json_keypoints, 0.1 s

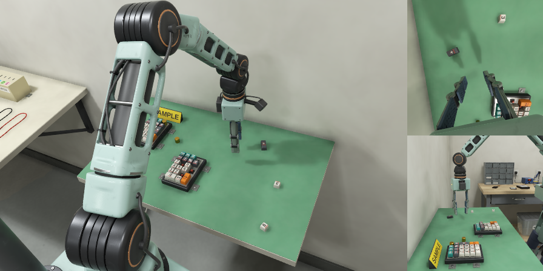R 566 76 70, 0 0 -100, -92 -39 0, 48. Base. Camera -106 -338 847, 57 46 -69, 55 -83 -10
{"arm": {"points": [565.3, 76.6, 190.1, 597.1, 89.4, 70.1, 534.4, 62.7, 70.0]}, "base": [0.0, 0.0, 0.000]}

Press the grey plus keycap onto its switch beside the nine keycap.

{"arm": {"points": [610.9, 41.6, 180.0, 642.4, 57.6, 60.4, 582.5, 24.9, 59.7]}, "base": [0.0, -0.2, 0.000]}
